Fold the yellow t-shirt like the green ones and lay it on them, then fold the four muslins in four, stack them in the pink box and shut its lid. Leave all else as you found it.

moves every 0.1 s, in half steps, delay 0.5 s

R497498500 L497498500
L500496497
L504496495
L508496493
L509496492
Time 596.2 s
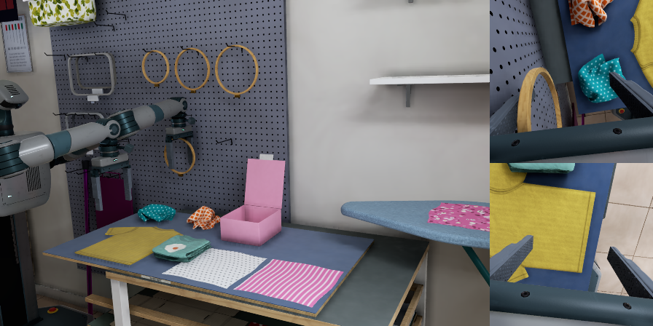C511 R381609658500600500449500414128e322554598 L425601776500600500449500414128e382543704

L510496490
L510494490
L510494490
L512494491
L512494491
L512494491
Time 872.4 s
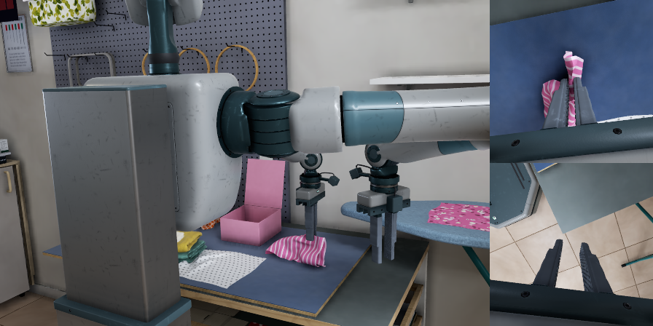C511 R579614526500600500587500549030e619518457 L549635620500600500449500414009e470534618

L525528469e537526460
L526524472
L523522475
L521522475
L517522477
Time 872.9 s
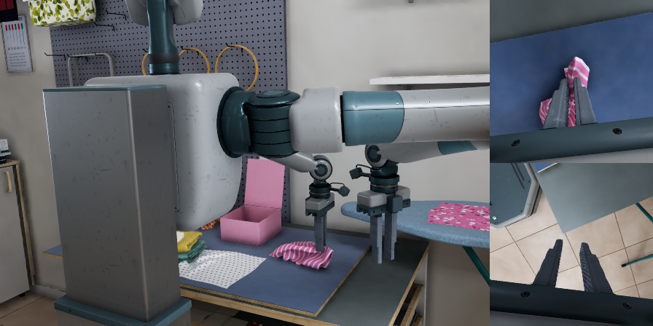C511 R579614526500600500587500549030e619518457 L555642614500600500449500414009e477540611

L515520479
L514518481
L513516482
L512514484
L507508490
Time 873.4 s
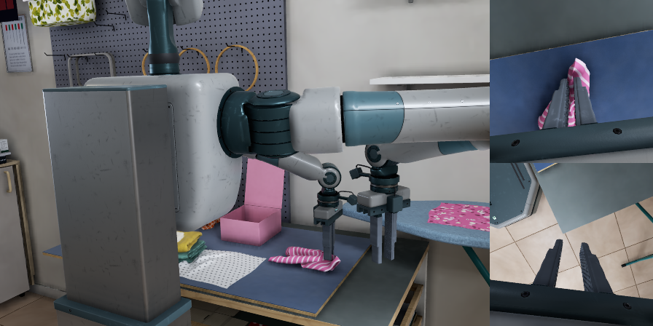C511 R579614526500600500587500549030e619518457 L561647609500600500449500414009e483544605

hold
hold
hold
hold
hold
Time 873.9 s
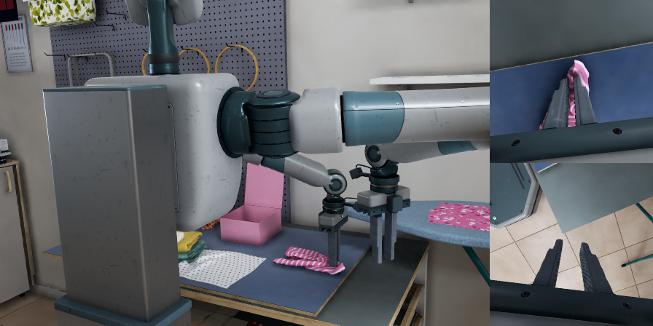C511 R579614526500600500587500549030e619518457 L564651605500600500449500414009e486548600

L498498499500500500510
hold
L498498499500500500506
hold
L496498499500500500510
hold
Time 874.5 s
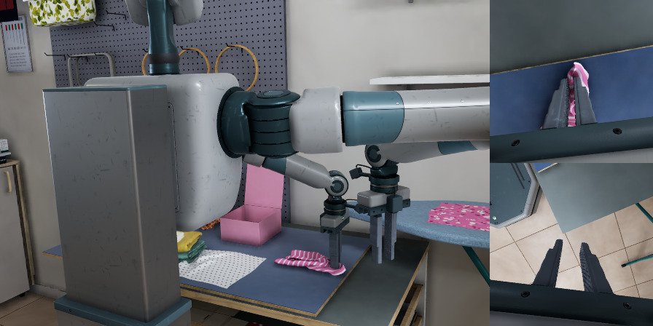C511 R579614526500600500587500549030e619518457 L565652605500600500449500414011e487549599

hold
hold
hold
hold
R495498516500508500500e504490525 L498484499
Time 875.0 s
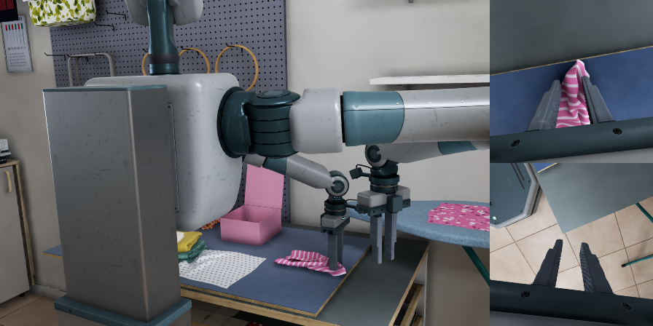C511 R579614526500600500587500549030e619518457 L565652605500600500448500414036e487549598

R496498536500516500500 L497472500
R494498555500524500500 L496458499
R494498565500528500500 L494454501
R493498570500532500500 L493450500
R493496567500534500500 L493448502501500498500
R493498557500536500500 L492454501500498497500
R494498542501534498500 L490462503500494497500
R495498526501524498500 L488470503500482500500
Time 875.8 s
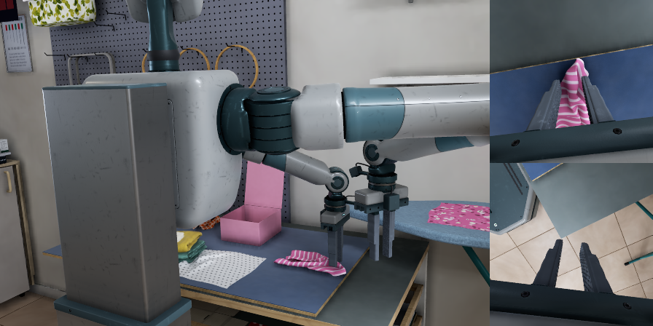C511 R579614532500600500591500541030e619517462 L565649605500600500449500414036e487547599

L482476504500472500500
L477478508500462500500e490480517
L470482510500458500500
L463484513500456500500
L457484515500454500500
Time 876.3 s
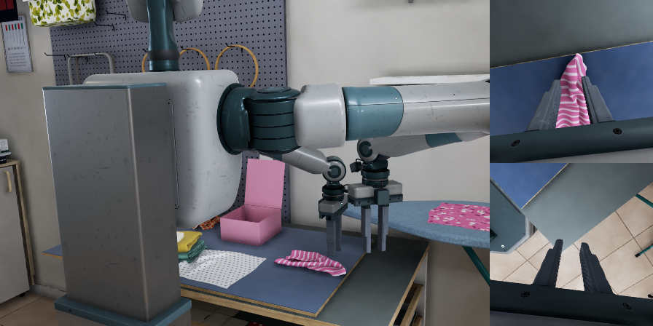C511 R578614543500600500598500520030e620517475 L564640605501600500450500413036e484540604

L451484519500452500500
L447486518498450499500
L443488520498450499500e460478538
L442488522500450500500e462480534
L442490522499450502500e459480532
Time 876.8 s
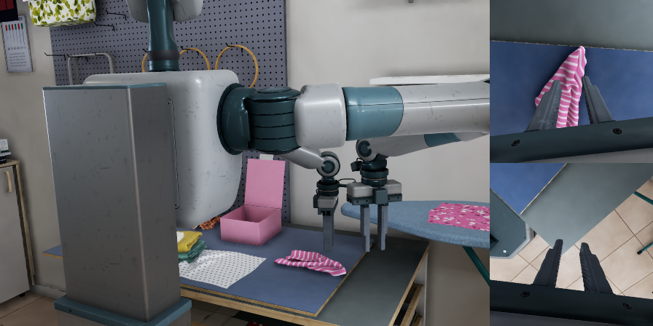C511 R578614544500600500599500516030e620517477 L559637607501600501473501404036e481536609

L443492520499450502500
L446494522500450500500
L450496520500450500500
L454496518500452500500
L459498519500456500500
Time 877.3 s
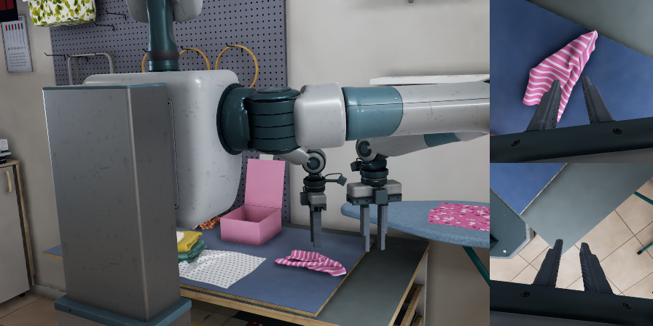C511 R578614544500600500599500516030e620517477 L549635611501600501506501400036e472531616

L463500517500458500500
L464502518500462500500e478496513
L465504517500464500500e482498511
L468506516500464500500e483498510
L469508515498466499500
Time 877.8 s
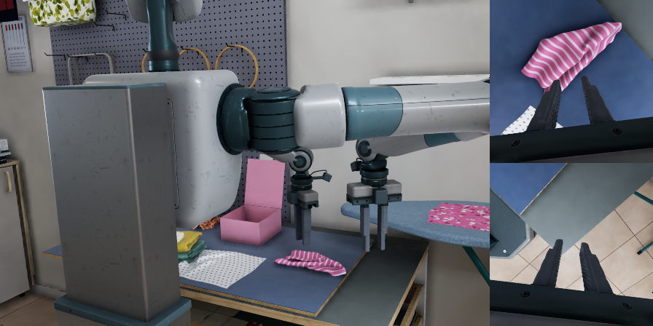C511 R578614544500600500599500516030e620517477 L540634615500600501538501408036e464528622

L472508514498466499500
L473510513500468500500
L474510511500470500500
L476512509500472500500
L478512509500472500500
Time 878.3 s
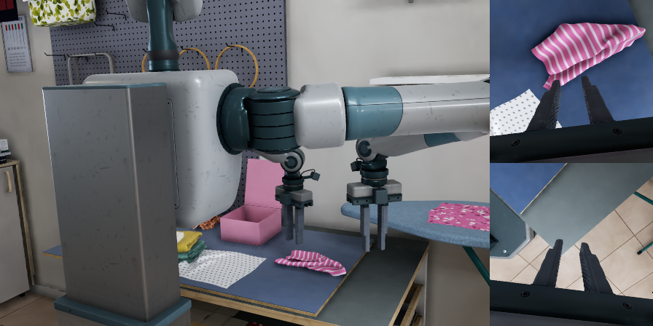C511 R578614544500600500599500516030e620517477 L534635619500600501561501421036e459527625

L480512510500474500500
L481512509500476500500
L482510507500478500500
L485510507500482500500
L489506504500486500500
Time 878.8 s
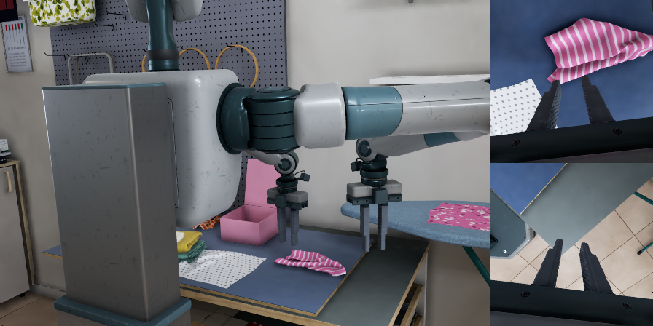C511 R578614544500600500599500516030e620517477 L529637621500600501576500435036e455528627

hold
hold
hold
hold
L497498498500508500500
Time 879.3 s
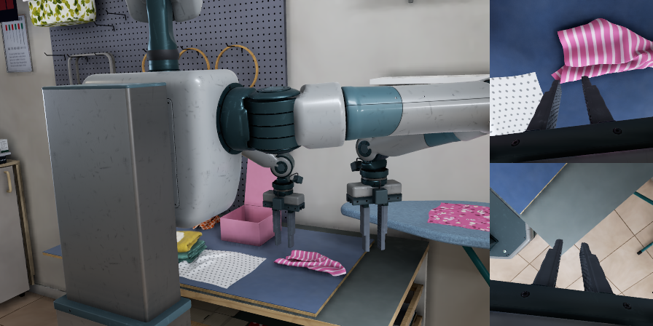C511 R578614544500600500599500516030e620517477 L526640623500600501585500447036e453529628

L496498499500514500500e507498498
L494498498500522500500
L493498500500526500500
L493498500500528500500
L493500500500532500500
L493500500500534500500
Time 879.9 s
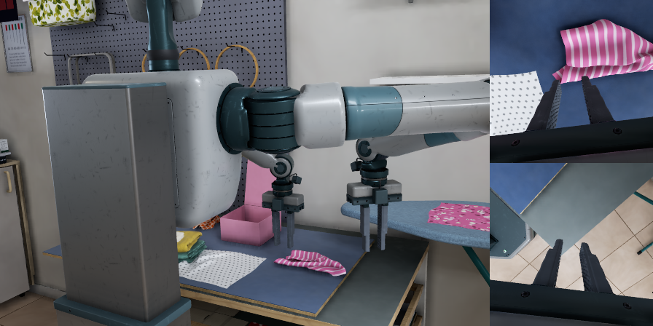C511 R578614544500600500599500516030e620517477 L526640623500600501586501449036e452530628

L491502498500536500500
L491502498500538500500
L491502498500540500500
L491502498500542500500
L493502500498544499497e500500500
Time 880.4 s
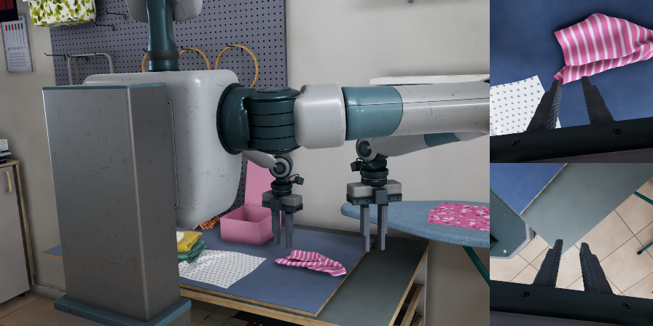C511 R578614544500600500599500516030e620517477 L525640623500600501576501435036e452529629

L493504500498544499500
L493504500500546500500
L493506500500546500500
L493506500500548500500
L493506500500548500500
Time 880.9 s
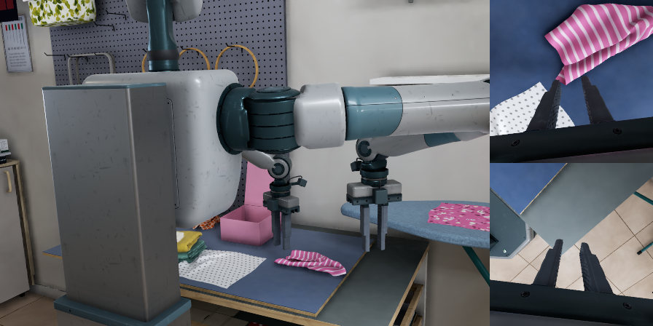C511 R578614544500600500599500516030e620517477 L524641623500600501557501418036e451530629

L493506500500548500500
L493508500500548500500
L494508498500548500500
L494510498500548500500
L496510499500548500500e505508496
